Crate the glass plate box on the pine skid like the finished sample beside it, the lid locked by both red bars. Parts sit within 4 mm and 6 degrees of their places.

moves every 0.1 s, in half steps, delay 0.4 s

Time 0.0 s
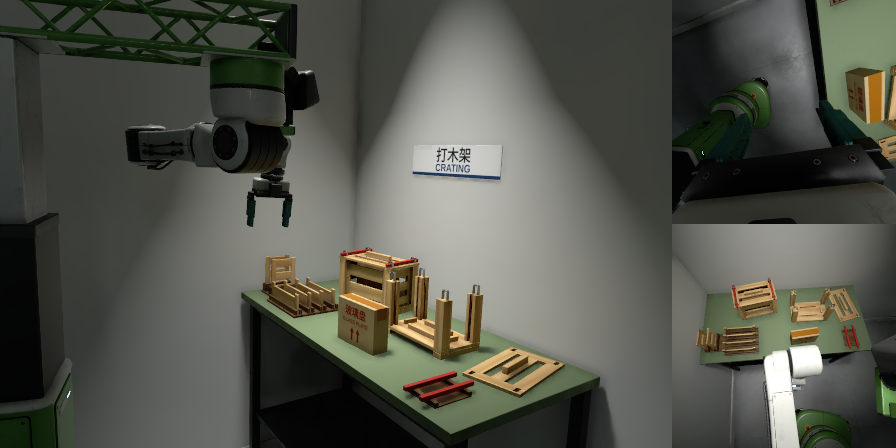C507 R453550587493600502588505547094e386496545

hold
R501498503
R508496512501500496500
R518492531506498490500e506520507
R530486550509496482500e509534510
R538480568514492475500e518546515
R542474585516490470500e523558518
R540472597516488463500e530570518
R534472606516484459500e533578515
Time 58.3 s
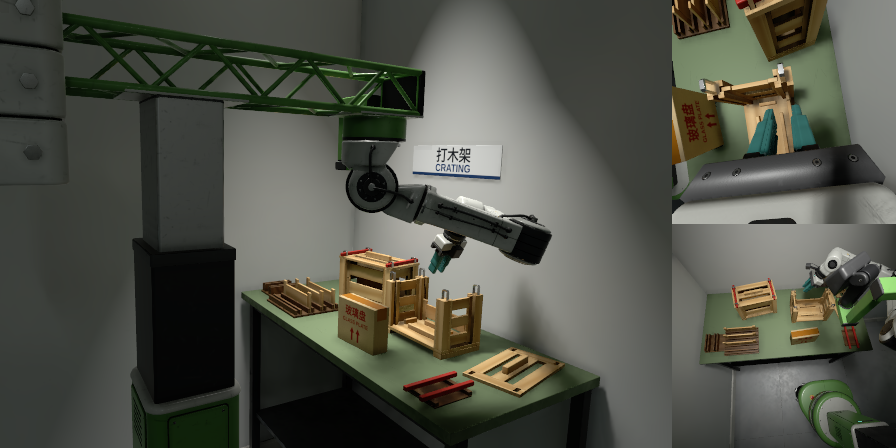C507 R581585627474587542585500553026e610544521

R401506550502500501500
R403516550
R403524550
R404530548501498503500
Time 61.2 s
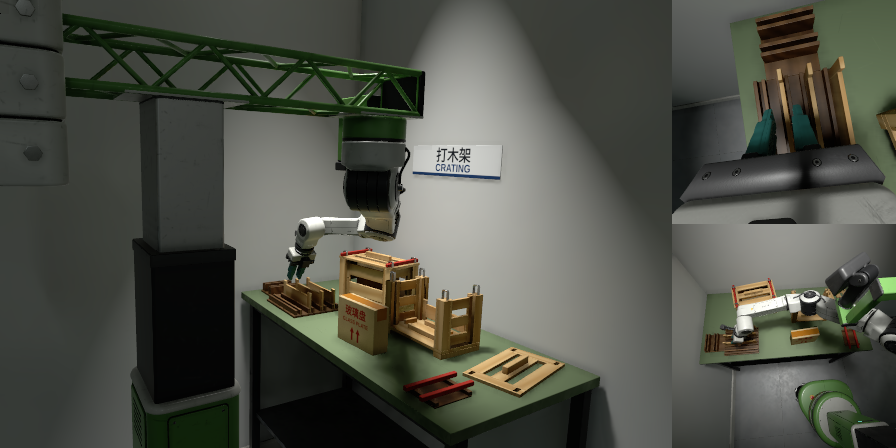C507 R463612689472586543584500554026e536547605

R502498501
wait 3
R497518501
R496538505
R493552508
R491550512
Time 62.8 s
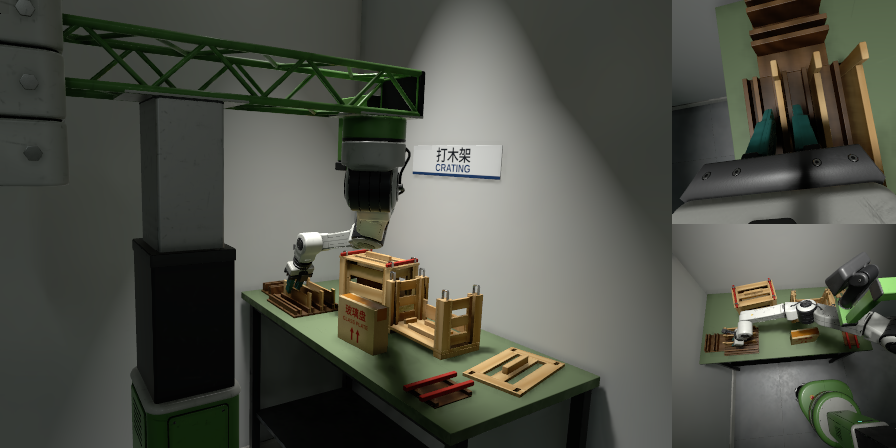C507 R461626692472586543584500554026e527553603

hold
hold
hold
R500496500
R500486500
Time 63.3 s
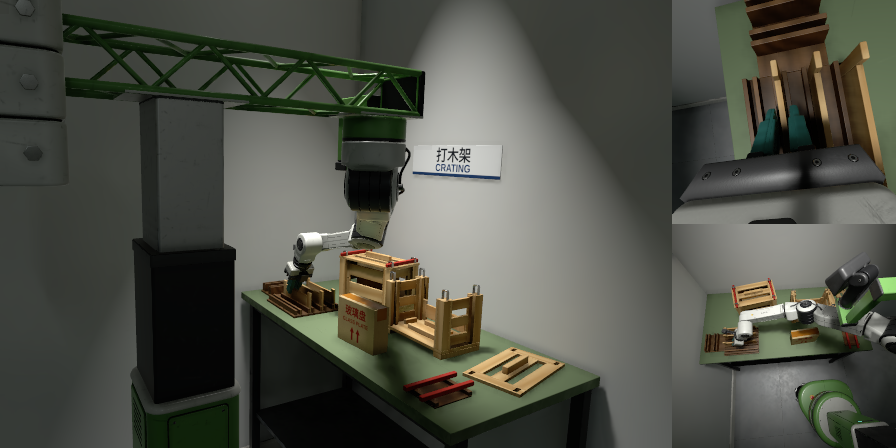C507 R461626692472586543584500554014e527553603

R500474500
R502458501
R502450501
R500454500
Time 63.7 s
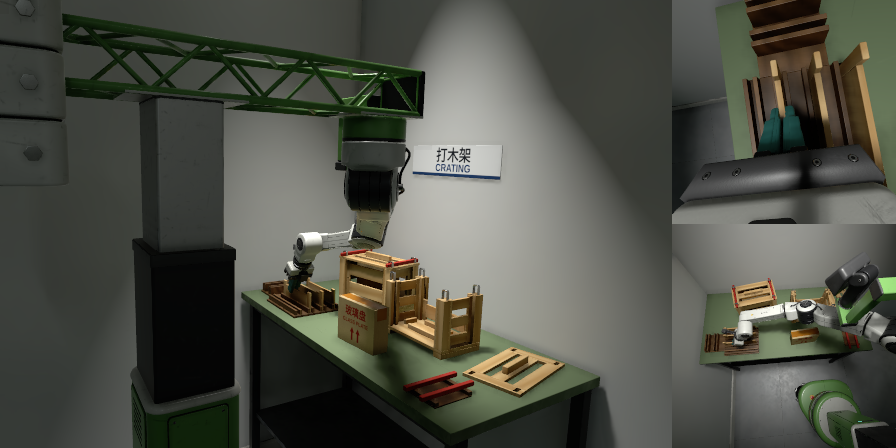C507 R461626692472586543584500554007e527553604

R499468497
R500482500
hold
hold
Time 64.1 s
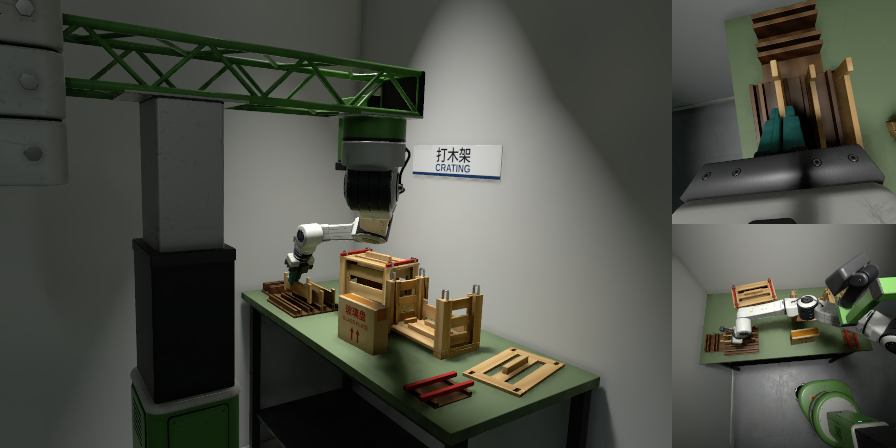C507 R461617692472586543584500554007e530550605

hold
hold
hold
hold
R498500499
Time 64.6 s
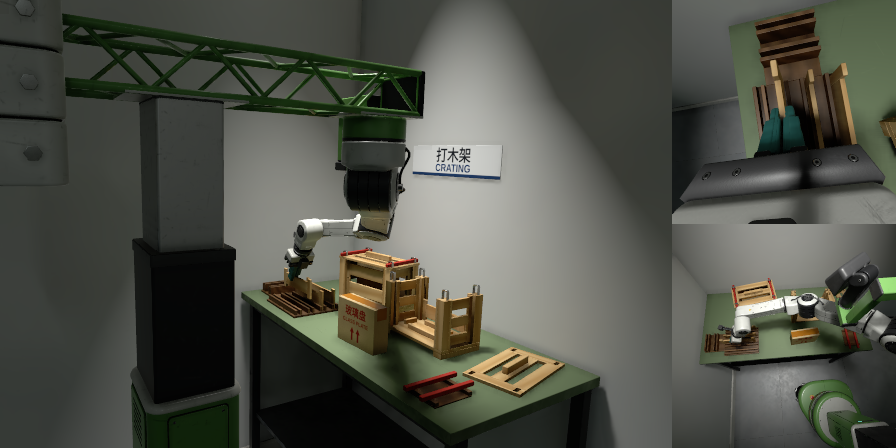C507 R461614692472586543584500554007e531548605

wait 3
R513486488
R527472476
R546454464
R558444452e593490481
R567434443
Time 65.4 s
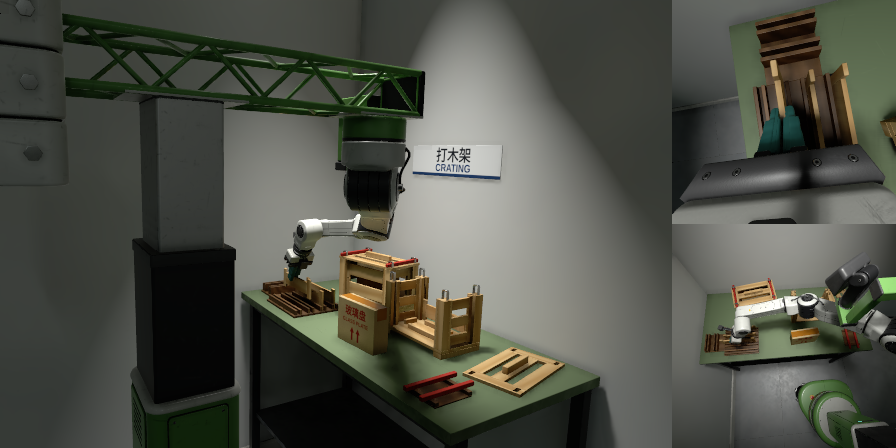C507 R461614692472586543584500554007e531548605

R571432440
R571430440
R571430440
R571430440
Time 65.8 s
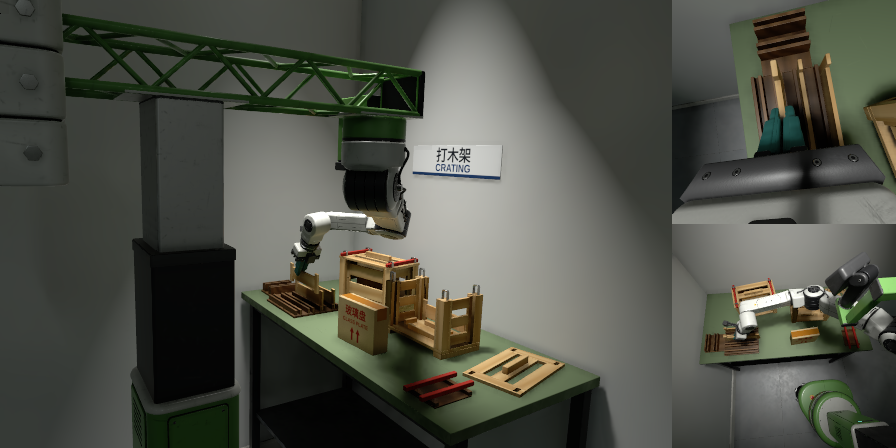C507 R469606685472586544584500554007e546546603

R573430440
R573432438
R577436435
R578446432
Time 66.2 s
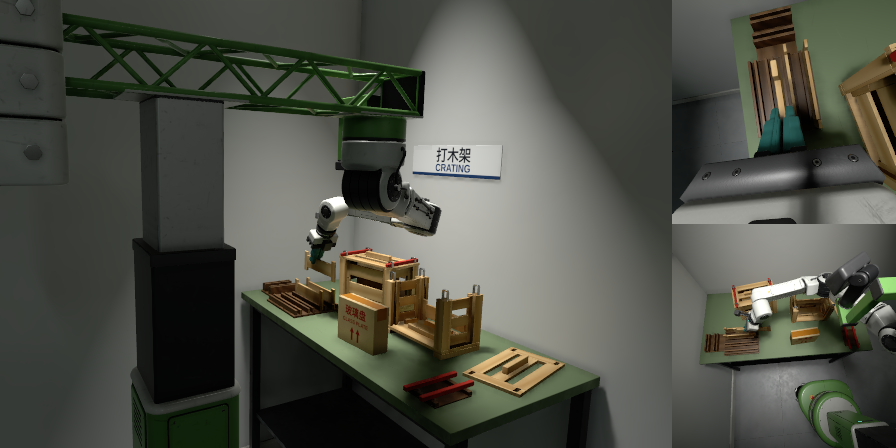C507 R484592672472586544584500554007e566541596

R583458431
R586470428
R587480426
R587490425
